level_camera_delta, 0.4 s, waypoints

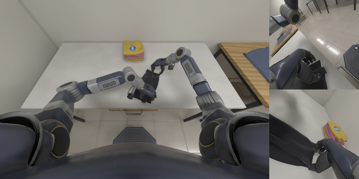R 181 564 491, 0 100 0, -87 0 49, 46, tips 15 16 125, 21 77 125, 4 77 125, -12 78 122, -27 80 110. L 82 567 254, 0 100 0, -98 0 21, 47, tips 15 -15 125, 21 -77 126, 4 -78 125, -13 -78 122, -27 -78 109. Base. Head 0 60. Camera 1414, 0 87 50, 100 0 0

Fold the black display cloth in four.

R500509493500499499488t500506499i500495499m500498499r500499500l500499500 L495508502500509500494t500498500i500502500m500503499r500502500l500499500 E500499
